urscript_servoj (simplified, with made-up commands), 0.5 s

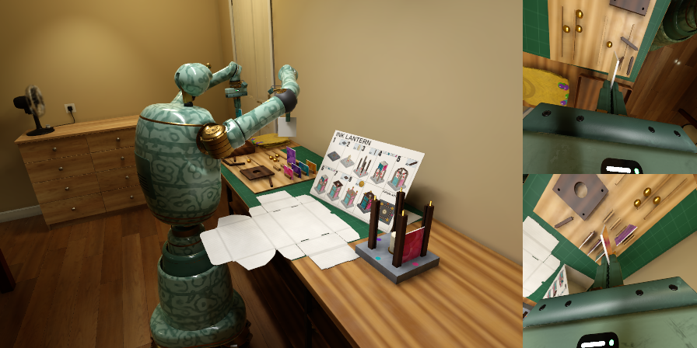R joints 121 12 -91 62 151 -123 -42, 579 -63 283, 1 6 -100, 68 73 5, 2. L joints 121 48 -83 93 161 -138 1, 500 260 298, -2 -8 -100, -98 20 0, 2. Torso joints 259. Base. Camera -457 -1265 660, 54 75 -39, 80 -60 -6
right: servoj([2.1151, 0.2060, -1.5856, 1.0813, 2.6274, -2.1504, -0.7351])
right: rq_move(251)
left: servoj([2.1042, 0.8425, -1.4449, 1.6166, 2.8187, -2.4111, 0.0097])
left: rq_move(251)
set_torso([0.259])
set_base([0.000, 0.000, 0.0000])

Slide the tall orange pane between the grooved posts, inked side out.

right: servoj([2.2320, 0.1733, -1.6828, 0.8884, 2.7958, -2.2301, -0.0426])
right: rq_move(254)
left: servoj([2.0973, 0.8440, -1.4426, 1.6193, 2.8126, -2.4074, 0.0071])
left: rq_move(255)
set_torso([0.261])
set_base([0.000, 0.000, 0.0001])
